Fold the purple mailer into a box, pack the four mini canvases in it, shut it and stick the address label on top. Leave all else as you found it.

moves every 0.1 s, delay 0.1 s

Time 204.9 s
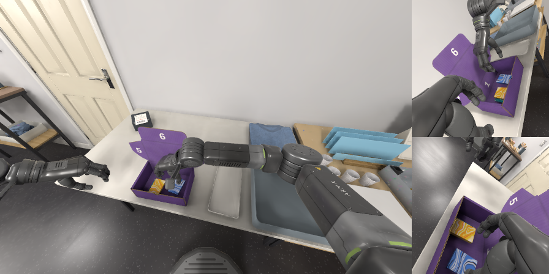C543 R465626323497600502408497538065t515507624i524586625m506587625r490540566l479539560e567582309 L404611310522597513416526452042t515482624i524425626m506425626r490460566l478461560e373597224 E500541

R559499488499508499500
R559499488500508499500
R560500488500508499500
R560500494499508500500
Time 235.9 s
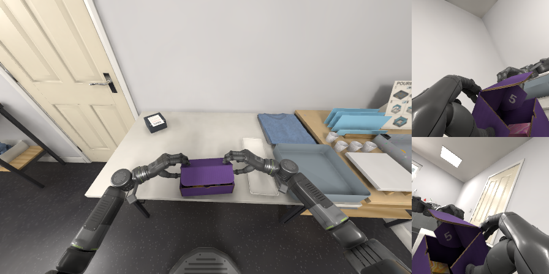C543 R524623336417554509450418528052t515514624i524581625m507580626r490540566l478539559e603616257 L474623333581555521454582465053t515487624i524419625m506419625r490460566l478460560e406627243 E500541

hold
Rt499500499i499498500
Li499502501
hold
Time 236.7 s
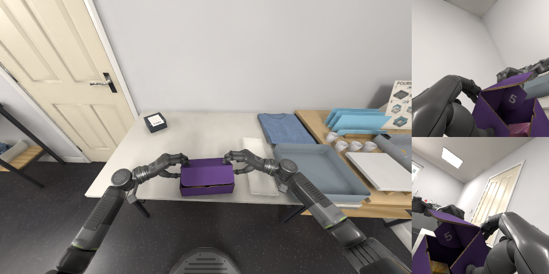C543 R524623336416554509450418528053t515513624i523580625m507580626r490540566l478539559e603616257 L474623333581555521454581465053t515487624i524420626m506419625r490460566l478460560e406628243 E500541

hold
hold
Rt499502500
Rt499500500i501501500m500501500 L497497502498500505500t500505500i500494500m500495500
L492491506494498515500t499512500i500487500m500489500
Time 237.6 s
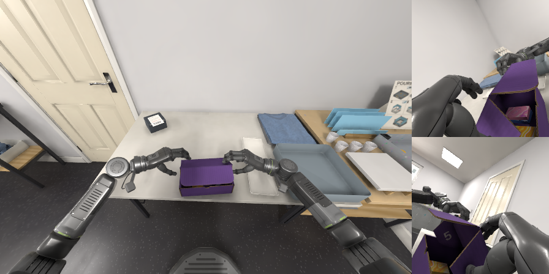C543 R524623337416554509450418528053t515513624i524581626m507581625r490540566l478539559e603616257 L472621336561578516435560454081t514502624i524405625m506407625r490460566l478460560e393616253 E500541

L512498515490495525500
L513499516490495525500
Ri499499500 L513500517490495525500
Rt500499500 L513500516490495525500
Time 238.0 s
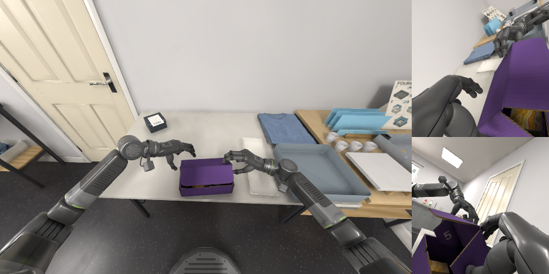C543 R523623336416554508450418528054t515512624i524582625m507581625r490540566l478539559e603616257 L475621342528596505422526443081t515501624i524405626m506406625r490460566l478460560e394607273 E500541

L514500516490495525500
L514501516490496525500
L513501515490496525500
L513501515490496526500
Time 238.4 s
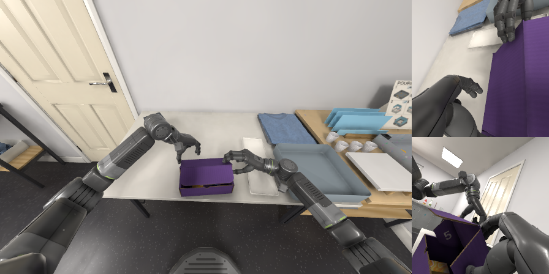C543 R523623336416554508450418528055t515512624i523582625m507581625r490540566l478539559e603616257 L479622349491599491424487437081t515501624i524405626m506405625r490460566l478460560e408598293 E500541

L514502515490496525500
L514504514490497525500e552467527
Ri500498501 L513508512492497523500e550468521
Rt501500500 L512512509494497519500
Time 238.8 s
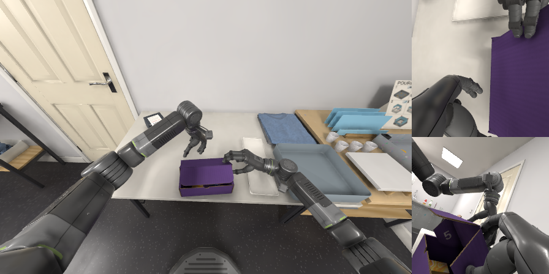C543 R523624336416554508450418528055t515512624i523582625m507581625r490540566l478539559e603616257 L484623355456586474440450438081t515501624i524405626m506405625r490460566l478460560e430585307 E500541

L511517503496498512500
L509519497498499506500
L505518492501500501500
Ri501497499 L503514490503500498500
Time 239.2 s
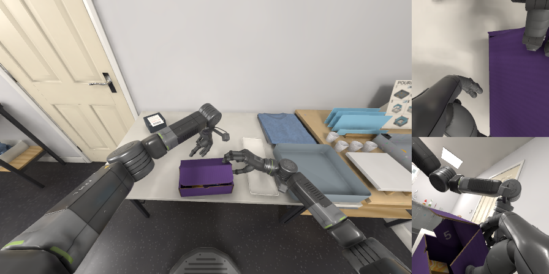C543 R523624336416554509450418528055t515512624i523582626m507581625r490540566l478539559e602616257 L488629357441573466453435440081t515501624i524405626m506405625r490460566l478460560e445581309 E500541

R506494498500501497500 L502509491503500497500
R521485498499502493500
R528480496499503487500i500499500
R522480491498504480500i499501500
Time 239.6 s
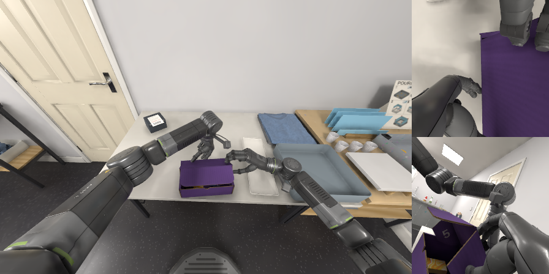C543 R528621336419558509447421529054t515512624i524580625m507581625r490540566l478539559e607613256 L490634354442575469452438438082t514502624i524405626m506405625r490460566l478460560e444585308 E500541

R515483487497505475500i499502500
R513483486497506474500 Lt502498501
R511483485497507474500
R510484484497507475500 Lt503498501
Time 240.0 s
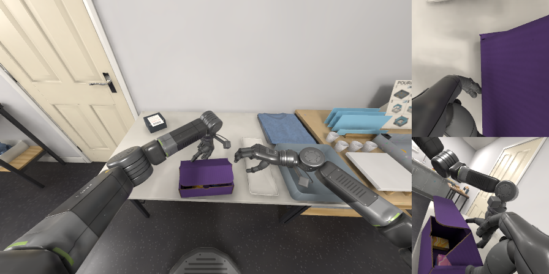C543 R536615332444582512426444536055t515512624i523581625m507581625r490540566l478539559e622593254 L490634354442575469452437439082t514502624i524405626m506405625r490460566l478460560e443585308 E500541

R502487483500509481500
R487493479504511493500 Lt503498501
R476497475507512502500 Lt503497500
R471499475509511508500
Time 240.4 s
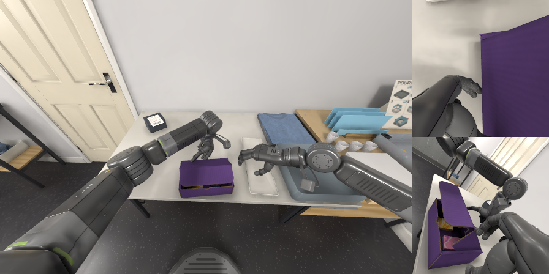C543 R538611325468593518420464547055t515512624i523581625m507581625r490540566l478539559e629579253 L490634354442575469452437439082t514502625i524405626m506405625r490460566l478460560e443584308 E500541

R467500476510510512500e494529481 Lt503497500
R466502478510509514500e483553475
R463505479511510515500e466574463
R460508480512512515500e447583451
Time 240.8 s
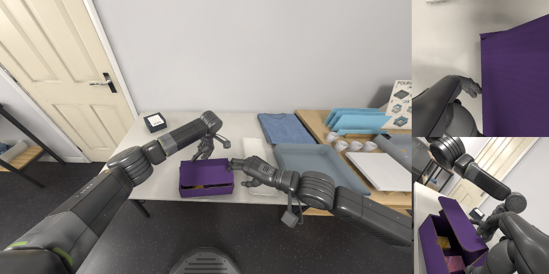C543 R524611315458584535434445552055t515512624i523581625m507581625r490540566l478539559e626590245 L490634354442575469452437439081t514502624i524405626m506405625r490460566l478460560e443584308 E500541

R454512487509510511500 Lt504496501
R451517496505505505500
R465523501
R486527502
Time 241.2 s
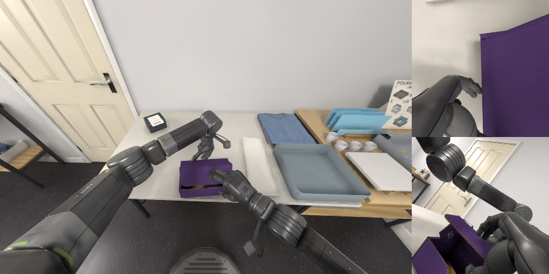C543 R505615311451571551451429551055t515512624i523581625m507581625r490540566l478539559e601622231 L490634354442575469452437439081t515501624i524405626m506405625r490460566l478460560e444584309 E500541

R498528504
R500528509
R499525514m499500500 Lt500499500
R498520517 Lt500501500
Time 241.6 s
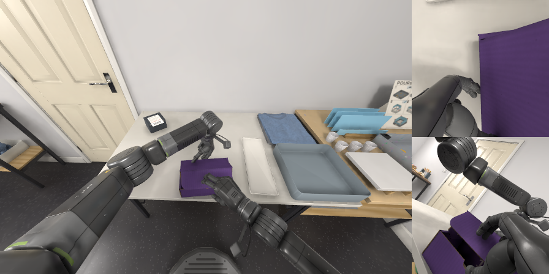C543 R502627313451570551451429551055t515512624i523581625m507582625r490540566l478539559e597624228 L490634354442575469452438439078t517498625i524405626m506405625r490460566l478460560e444585309 E500541

R499516512 L498501499502500498500t498502499
R500513504 L497502497505500496500t498503499
R500512498 L497502496506500494500i502503500
R499511497m498501501 L497502496506500494500t499501500
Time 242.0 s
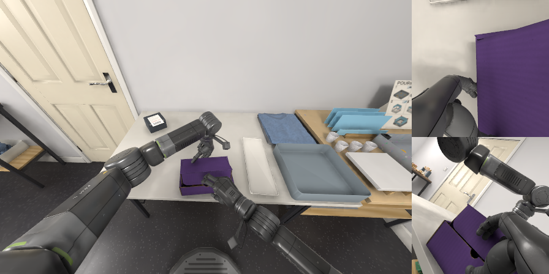C543 R501634316450570551451429550054t515512624i523581625m507581625r490540566l478539559e596625230 L490634354444578472450442436080t516500624i523404625m506405625r490460566l478460560e441586308 E500541

R499511498 L497502496507500494500
R500510498 L497502495506500495500
R500506499m499502501 L497502496504500496500i502503501
Rm499503501
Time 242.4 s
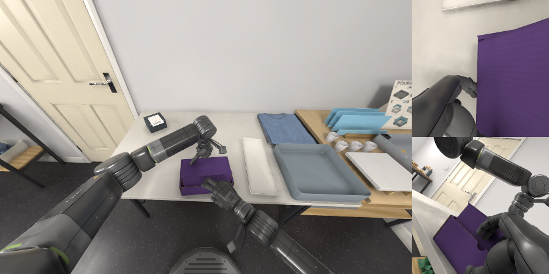C543 R501638315451570551451429551054t515512624i523581625m506580625r490540566l478539559e596625227 L489635353451585480446452430082t514502624i523404625m506405625r490460566l478460560e433589306 E500541

Li502504501
Lt502499501
R500498501m500504501 Li501505501
R501488495499501499500
R501476490498501498500 Li501503500
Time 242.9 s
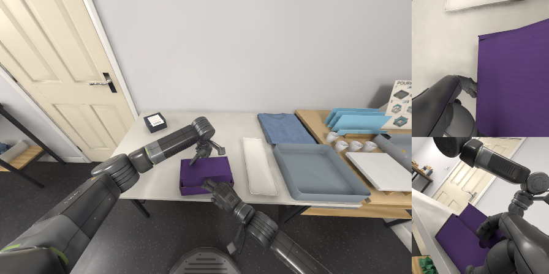C543 R501639314451571551451429551054t515512624i523581625m506580625r490540566l478539559e595625227 L489635353452586481446454429082t514502624i524404625m506405625r490460566l478460560e432590306 E500541

R501465498496502496500m500503500 L499501498t501494501i500503500m500503500r500500499l500500499
R501463512494503494500m500499499 Lt501488501i499504500m500506500r500500497l500500498
R501475527495503495500 Lt501484501i499506501m500507500l501500497
R502493534496501497500m500498499 Lt501486501i500505501m500504500r500500497
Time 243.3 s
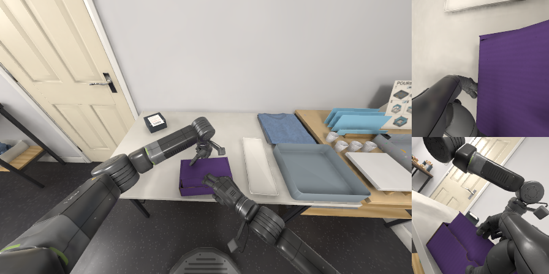C543 R502627315456576548449435556056t515512624i523581625m506584626r490540566l478539559e596625232 L489635353452586481446454430080t514502625i524406625m506408625r490460565l478460559e432590306 E500541

R502509522 Lt502490501r500500497l501499498
R502517502 L498499500t503494500i500503500r500500497l500500498
R501521491 L492482501501502497500t503496500i500502500m500499500r500500497l500500498
R500521492 L483463502502503494500t502499500r500499498l500500498
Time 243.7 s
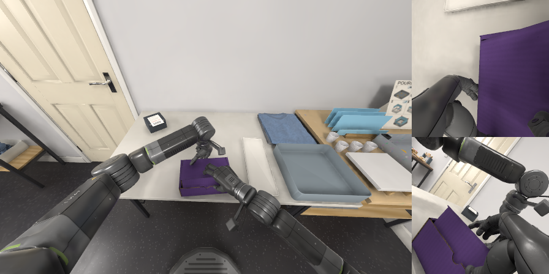C543 R503629323458579546448438559055t515512624i523582625m506582625r490540566l478539559e596625239 L489635353452586480446454430071t513497625i523409626m506412625r490460561l479460556e432590305 E500541

R499519494500501499500 L476462496505506488500t500505499i500498499m500496500r500500502l500500502
R499516496i501497500 L472476488506509483500t500507499i500495499m500494500e445504481
R498514497 L469485482506510479500e439510471
R499513498i500497501m501499501 L470488481506510479500r500500502l500500502
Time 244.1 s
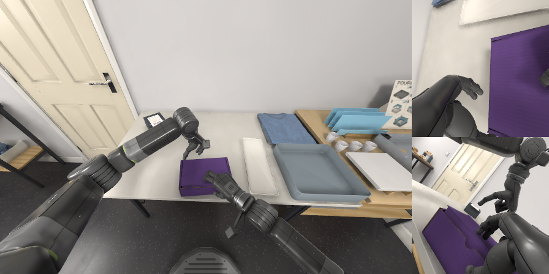C543 R504637321459579546448438559056t515512624i524583625m506583625r490540566l478539559e595626234 L481623352465593490433468433074t515498624i523408625m506408625r491460562l479460556e416589302 E500541

R499508499i500497501 L471489481507510479500r500500502
R500503499m501498500 L472489481507510479500l500500502
Ri500498500m500498500 L471490481507511479500r500500502
R501498500 L473491483506510480500r500500502
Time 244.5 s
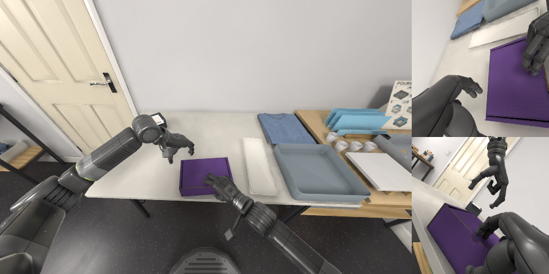C543 R504640320459579546448438559055t515512624i524581626m507583626r490540566l478539559e595626233 L470618344495600503418498443080t515501624i523405625m506406625r490460564l478460558e393593285 E500541

R511484504501500501500m500497500 L482494489504506487500l500501501
R522468508503501503500i500499499 L494498496501502495500
R529458510504501504500i500501500m500500499
R530457510504501504500i500502500m500501500
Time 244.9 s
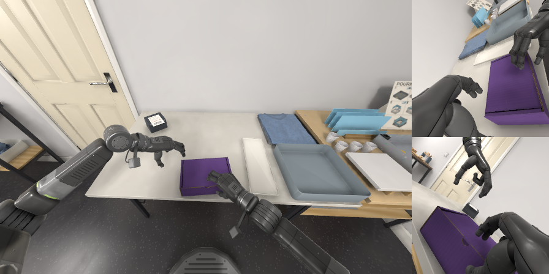C543 R509634322458577548450436558053t515512624i524579626m507580626r490540566l478539559e600623234 L463615340515598509414518452080t515501624i523405625m506406625r491460566l478461560e383593273 E500541

R529457509505502504500 L501500501l501500500
R526459508504502503500
R516473505503501502500
hold
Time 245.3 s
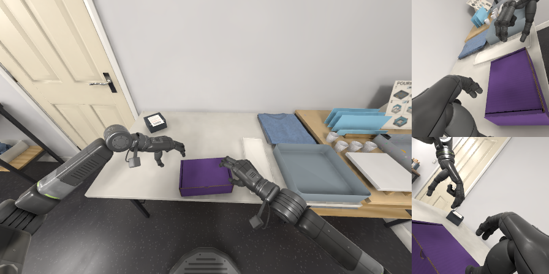C543 R520616326455572554454430555055t515512624i524581626m507581626r490540566l478539559e610614236 L463616340515598509414517451080t515501624i523405625m506406625r491460566l479461560e382593272 E500541

hold
hold
hold
B508500500
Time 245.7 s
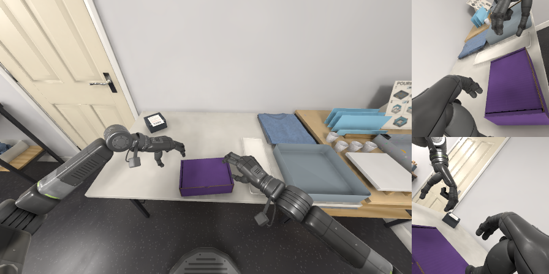C543 R522613326455570555455429554055t516512624i524581626m507581626r490540566l478539559e612613237 L463616340515598509414517451080t515501624i523405625m506406625r491460566l479461560e382593273 E500541

B522500500
B537500500
B548500500
B551499500
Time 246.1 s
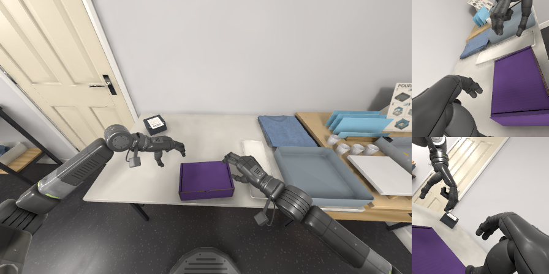C543 R522613328455570555455429554055t516512624i524581626m507581626r490540566l478539559e611613240 L463615341515598509414518451080t515501624i523405625m506406625r491460566l479461560e382594276 E500541

B546499500
B536500500
B521500500
hold
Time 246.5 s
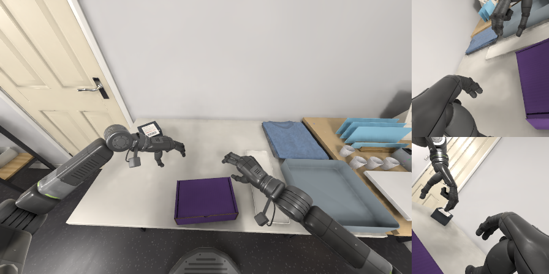C544 R521614326455571554455429555055t515512624i524581626m507581626r490540566l478539559e611613234 L463616339515599508414517451080t515501624i523405625m506406625r491460566l479461560e382593270 E500541

hold
hold
hold
hold
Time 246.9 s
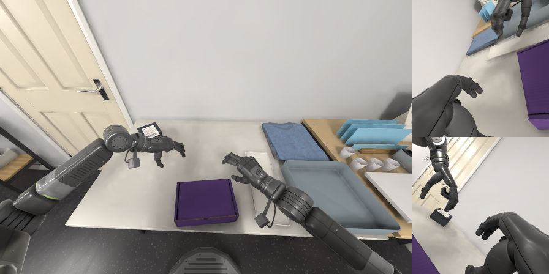C543 R522613326455570555455429554055t516512624i524581626m507581626r490540566l478539559e612613237 L463615340515598509414518451080t515501624i523405625m506406625r491460566l479461560e382593273 E500541

hold
hold
hold
hold
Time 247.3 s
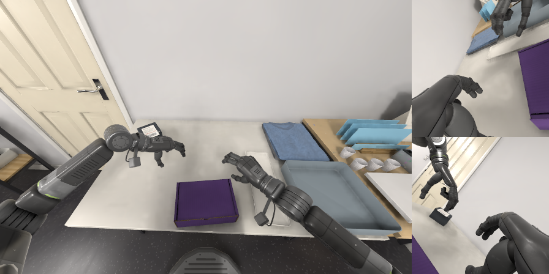C543 R522613326455570555455429554055t516512624i524581626m507581626r490540566l478539559e612613236 L463616340515599508414517451080t515501624i523405625m506406625r491460566l479461560e382593272 E500541

Le497495501
Le493486502
Le490478503
Le490476503
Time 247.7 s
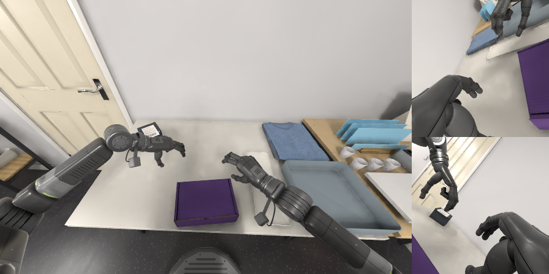C543 R522613326455570555455429554055t516512624i524581626m507581626r490540566l478539559e612613237 L463616340515599509414517451080t515501624i523405625m506406625r491460566l479461560e381590273 E500541

Le491476503
Le492477503
Le493478503
Le495479504
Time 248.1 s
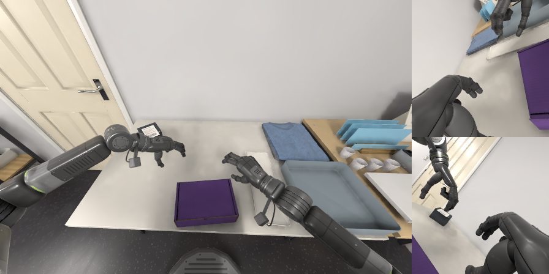C543 R522614327455570555455429554055t516512624i524581626m507581626r490540566l478539559e612613237 L463616340515599509414517451080t515501624i523405625m506406625r491460566l479461560e377581274 E500541

hold
Le499493501
hold
hold
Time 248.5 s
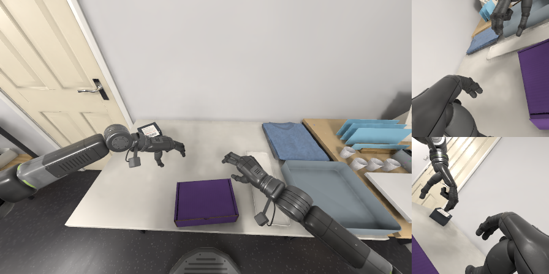C543 R522613326455570555455429554055t516512624i524581626m507581626r490540566l478539559e612613237 L463616340515599508414517451080t515501624i523405625m506406625r491460566l479461560e375574275 E500541

hold
Rt499501500i500499500m500498500 L492501507506491498500t500497500i500503500m500501500
Rt499507500i500493500m500493500 L483503515512482497500t500491500i500508500m500507500
Rt500512500i500488500m500488500 L480503517514479496500t500486500i500514500m500512500
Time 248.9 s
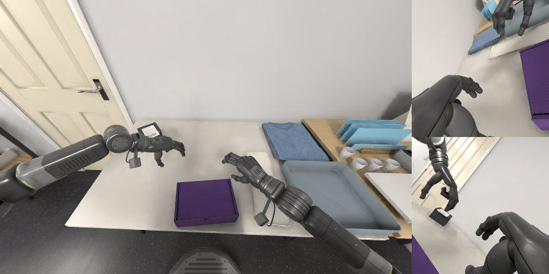C543 R521614326455570555455429554054t515512624i524581626m507581626r490540566l478539559e611613236 L462616341515598513417520448080t515500624i523406625m506406625r491460566l479461560e374574274 E500541

Rt500512500i500488500m500487500 L481502516514480495500t500486500i500514500m500512500
Rt500511500i500493500m500494500 L482502517514480495500t500488500i500513500m500512500
Rt500503500i500494500m500494500 L482503517515479496500t500491500i500505500m500511500
Rt500503500 L482503518515479496500t500498500i500505500m500505500
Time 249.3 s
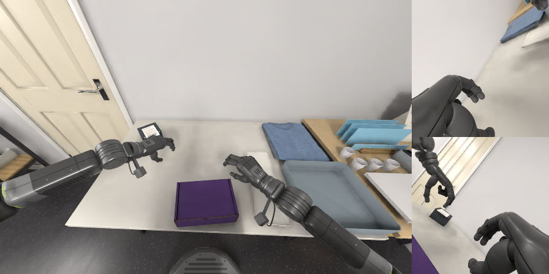C543 R522614327455570555455429554029t515524624i524569626m507568626r490540566l478539559e612613237 L453617350514592537438537431049t515485624i523422625m506419625r491460566l479461560e371578265 E500541

Ri500497499m500498499 L482503518515479496500t500498500i500503500m500504500
Rt500507499i499496499m500497499r500501499l500500499 L482503519515479496500t500502500i500499500m500501500
Rt500501500i500499500m500499500r500500501l501500500 L482504519515479496500t500492499i500503500m500505499r500500499l500500499
Rt500504499i500498500m500497500r499500500 L482504520514478496500t500499500i500501500m500501500r499500500l500500499
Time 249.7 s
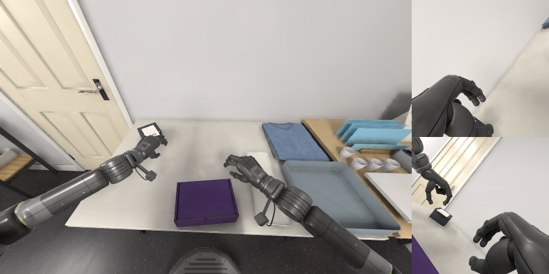C543 R522613327455570555455429554022t515528624i524564625m507565625r491540565l478539559e612613237 L445618358505581559463556426040t515481624i523426625m506426625r491460566l479461560e375593259 E500541

Rt500499500i500502500m500501500r500500501l500500501 L482505521514478496500t500495500i500503500m500503500e531543494
L482508523515478496500t501487498i500507499m500506498r500500498l500499498e537543496
L482511525515478496500t500501500i501500500m500499500r500500501l500500501e543541499
L481515529515478496500t500504501r500500501l500500501
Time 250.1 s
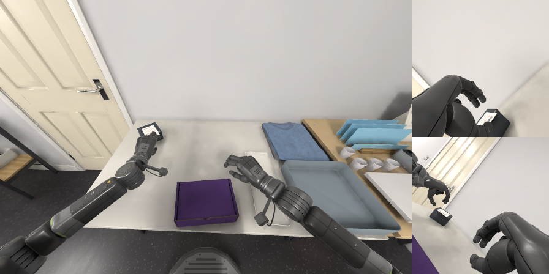C543 R522613327455570555455429554019t515530624i523564625m507564625r490540566l479539560e612613237 L437620367490567573490573432030t515475624i523429625m506430625r490460565l479461559e387611256 E500541

L481519533514478497500i500496501
L482526537514479497500e552522522
L483529539513481497500
L490519527509488498500
